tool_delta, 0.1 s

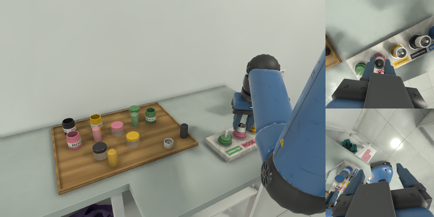R 665 270 692, 0 100 0, 97 0 -24, 94. L 268 406 584, 2 97 25, 99 0 -12, 30. Base. Camera 475, 0 51 86, 100 -1 0

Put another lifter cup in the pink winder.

R500500500 L499500504500500500496 B500500500
